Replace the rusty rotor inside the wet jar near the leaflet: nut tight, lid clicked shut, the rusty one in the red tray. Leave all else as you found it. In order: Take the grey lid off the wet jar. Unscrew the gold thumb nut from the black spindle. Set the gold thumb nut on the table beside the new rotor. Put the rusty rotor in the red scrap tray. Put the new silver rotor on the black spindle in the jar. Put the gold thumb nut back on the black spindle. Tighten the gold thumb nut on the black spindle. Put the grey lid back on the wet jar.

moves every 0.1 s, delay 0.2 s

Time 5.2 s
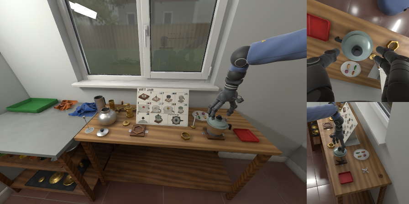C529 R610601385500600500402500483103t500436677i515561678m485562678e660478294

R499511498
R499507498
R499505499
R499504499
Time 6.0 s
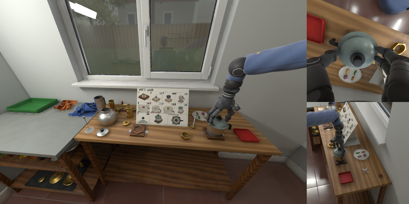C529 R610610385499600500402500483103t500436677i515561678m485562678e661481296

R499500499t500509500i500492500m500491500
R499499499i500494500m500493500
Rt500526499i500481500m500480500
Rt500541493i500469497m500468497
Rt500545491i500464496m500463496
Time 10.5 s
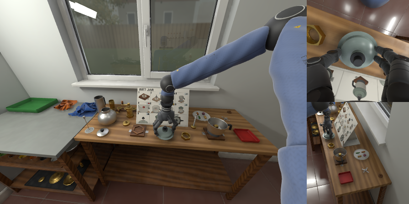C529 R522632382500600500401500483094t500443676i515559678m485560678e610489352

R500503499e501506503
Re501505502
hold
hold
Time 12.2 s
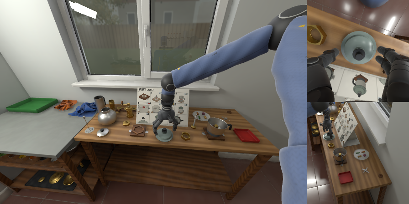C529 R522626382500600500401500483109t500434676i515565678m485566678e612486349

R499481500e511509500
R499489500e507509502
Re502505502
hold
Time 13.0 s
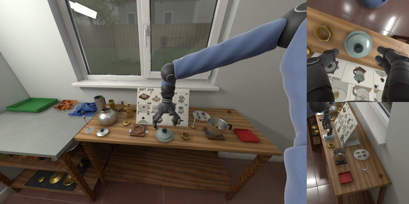C529 R522616382500600500401500483108t500434676i515565678m485565678e617486346

R531487499500519499500t500508500i500488500m500488500
R541488499500525499500t500505500i500488500m500488500e537508481
R545488500500528500500t500504500i500488500m500488500e542512478
R549489500500530500500t500506500i500488500m500488500e543513475
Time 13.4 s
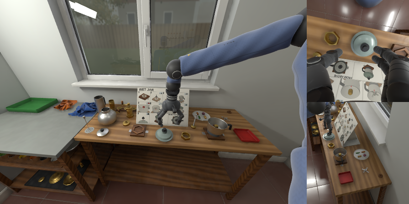C529 R533611382500600500400500505084t500445676i515551678m485551678e628486339

R549489500500531499500t500511500i500488500m500488500e540513474
R550490499500532499500t500512500i500488500m500488500e538515474
R549489500500531499500t500512500i500488500m500488500e536514473
R549489500500531498500t500512500i500488500m500488500e534514474
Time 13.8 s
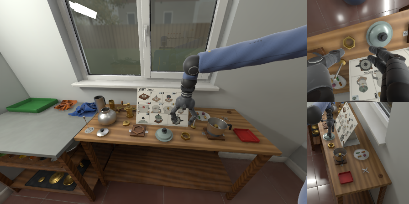C529 R554607383499600500413499549060t500454677i515537678m485537678e647492327

R550489500500531498500t500512500i500495500m500495500e532516474
R550489500500531499500t500512500i500495500m500495500e530517473
R549490500500531499500t500504499i500495499m500496499e528518474
R549489500500531498500t500515495i500485496m500485496e526518475
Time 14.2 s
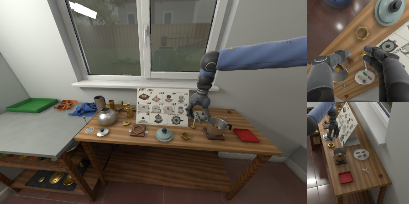C529 R573603383499600500440499580036t500467677i515525678m485526678e658497318

R549490500500531498500t500504499i500497499m500497499e521510474
R548494500500530498500t500514496i500491497m500491497e515497472
R543500500500527499500t500496503i500507502m500507502e508488474
R531510500500520499500m500506502e504490482
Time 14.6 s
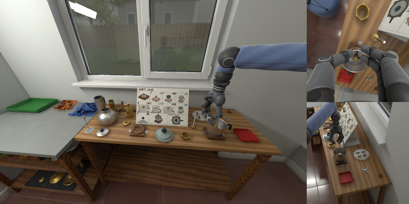C529 R598599384499600500489500599015t500479674i515517676m485517676e671503302

R518518500500511498500e500494493
R508517500500505498500e498495499
R501511500e498495500
R499504499e498494499
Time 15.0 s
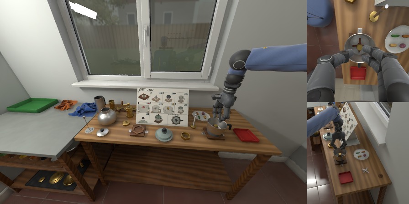C529 R609604384499600499514501599022t500477676i515522678m485522678e672500298

Re497493499
Re497492498
R499499499e497493498
Re499496499
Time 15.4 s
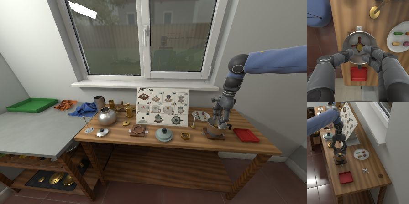C529 R610608384500600500515500599024t500476677i515523678m485522678e669495297

R499498499
hold
hold
R499505500500502500500e498497501
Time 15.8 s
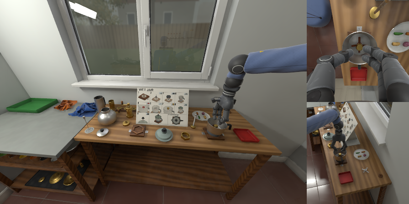C529 R610608384500600500515500599024t500476677i515523678m485523678e669493297

R499512501501505500500e494492502
R499517501501506500500e496499505
R499519501500505500500
R500517500
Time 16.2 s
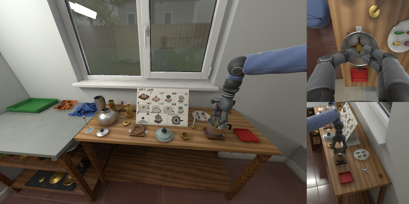C529 R610611385500600500519500598024t500476677i515523678m485523678e667491298

R500512499
R499507498
R499504498
R499501499
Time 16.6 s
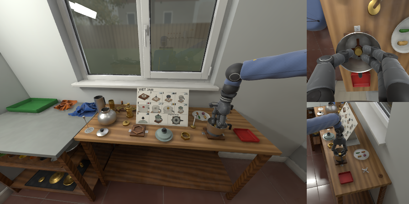C529 R610619385500600499523500597024t500476677i515523678m485523678e667493301

hold
hold
Ri500501500
Rt500504500i500496500m500496500
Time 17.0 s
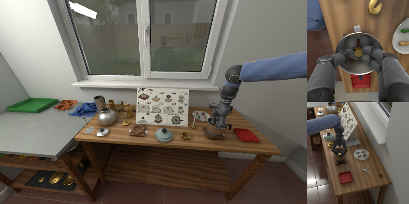C529 R610620385500600500523500597024t500476677i515523678m485523678e667494301

R499499499t500505500i500495500
Rt500505500m500495500
Rt500500499i500499500m500495500
Rt500508497i500495498m500495498
Rt500524489i500483493m500484493
Rt500530485i500478490m500479490
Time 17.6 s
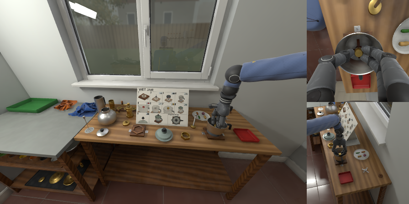C529 R610620385500600500523500597017t500479677i515519678m485518678e667494301

Ri500479491
Rt500531484i500477490m500476489
R500498499500498500500t500534481i500474488m500473487
R500498498500494500500
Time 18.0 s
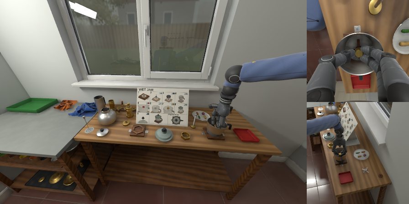C529 R610620385500600500523500597013t500482675i515517677m485518677e667494301

R499498498500488500500
R499498499500482500500
R500498499500470500500
R501498499500458500500t500536479i500472487m500471486
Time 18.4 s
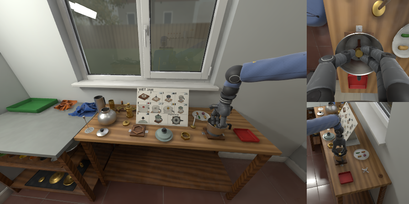C529 R610620385500600500506500600013t500482675i515517677m485518677e667493301

R501498500500453500500
R501498500500451500500
R501499500500452500500
R500499501500452500500
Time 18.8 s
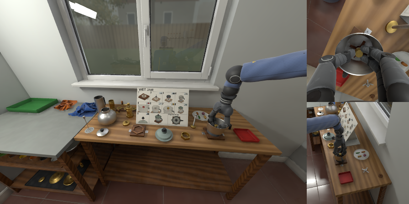C529 R611620385500600500443500582012t500482675i515516677m485518677e664489300

R500498501499452500500
R500498501499451500500
R500499501500452500500
R499499501500453500500
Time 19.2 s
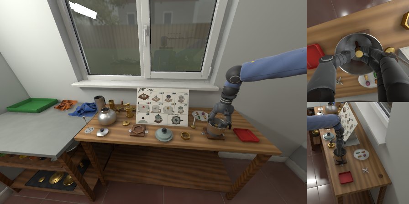C529 R611620386500600500403500523012t500482675i515516677m485518677e661484301

R499498500500452500500
R498499500500452500500
R499499500500452500500m500470485
R498498500500452500500
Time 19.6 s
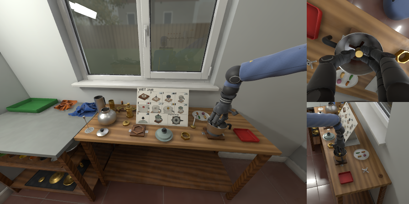C529 R611620386500600500412500453012t500482675i515516677m485518677e656479302

R498499500501451500500
R498499500501450500500e487487504
R497498499500450500500
R497498499500449500500
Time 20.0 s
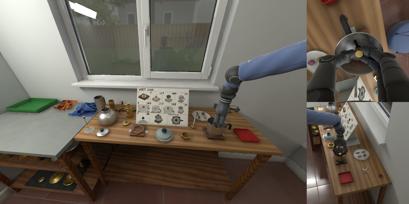C529 R611620387500600500466500406012t500482675i515516677m485518677e651473303

R497498499500450500500
R498498499501450500500
R498498498501451501500
R498498498500450501500
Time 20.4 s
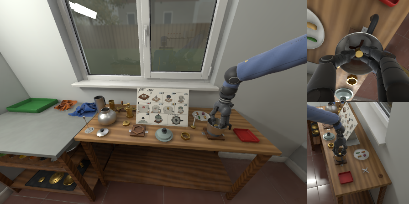C529 R610620386501600500541500409012t500482675i515516677m485518677e644467304

R498498498500449500500e482488505
R498498498500450500500
R499498497500450500500
R499498497500450501500
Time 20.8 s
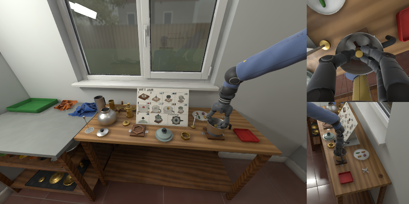C529 R610620386500600500589499454012t500482675i515516677m485518677e638462305

R499498497500450501500
R500498497500456501500e507505500
R500499498500465500500e526518497
R500498498500480500500e522517498
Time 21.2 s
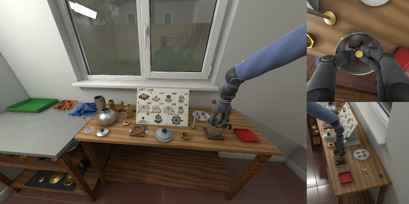C529 R610620385501600500597500526012t500482675i515516677m485518677e631457305

R499498498500493500500
hold
hold
hold
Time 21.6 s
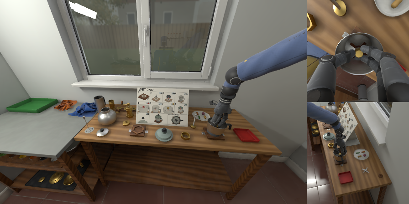C529 R610620385500600500587499549012t500482675i515516677m485518677e638462304

Rt500528486i500479491m500476489e507507502
R500498499500502500500t500510496i500493497m500491497e513511501
R500498500500505500500t500499500i500501500m500501500e515513500
R500497500500507500500t500498500i500502500m500502500e515514499
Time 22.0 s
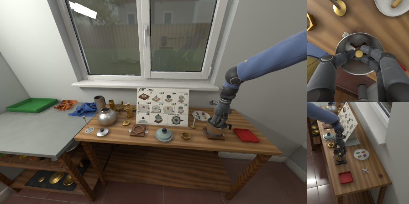C529 R610620385501600500588499548013t500482675i515517677m485518677e641463303

R500495499500511500500t500497500i500503500m500503500e520517497
R499493499500518500500i500503500m500502500e524520497
R499493500500531500500m500502500e520519498
R499496500500542500500e515517500
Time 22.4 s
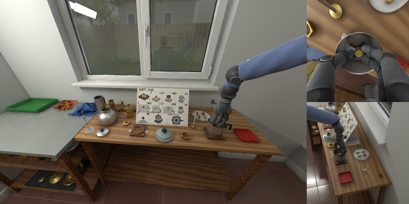C529 R610619385500600500595500532020t500478676i515520677m485521678e649470301

R499497500500547499500t500499500i500501500e512515502
R499497501500548499500t500498500i500502500m500501500
R499498501500548500500m500501500
R500499499500547500500t500498501i500502501m500501500
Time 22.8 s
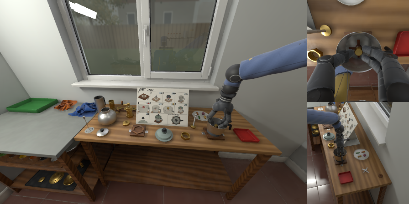C529 R610618386500600500594500465023t500477676i515522677m485523678e654476301

R500499499500547499500t500498501i500502501m500501500
R500499499500548499500
R500498499500548499500
R500498499501547500500e505507500
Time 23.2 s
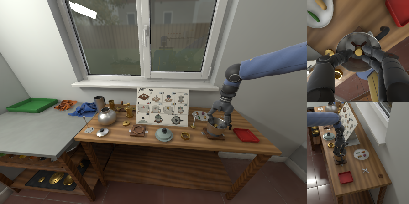C529 R610618386500600500547500412026t500475677i515524678m485524678e658481301

R500498499501545500500
R499498499500544500500
R500499499500546500500
R501499499500547499500
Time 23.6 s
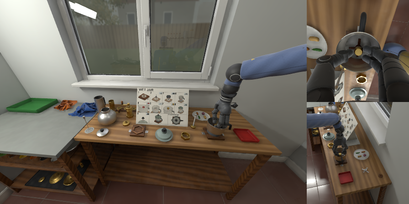C529 R610618386500600500480500402027t500475677i515524678m485524678e661484300

R500498498500548499500
R499498498500548500500
R499499498500548500500
R500499498500548500500
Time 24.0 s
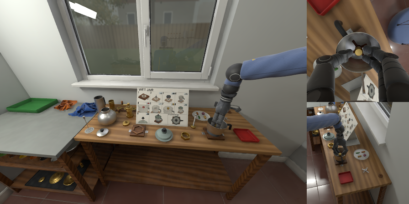C529 R611618386500600500421500439027t500475677i515524678m485524678e664488300

R499498498500548499500
R499498498500549499500
R499498498500548500500
R499499498500548500500
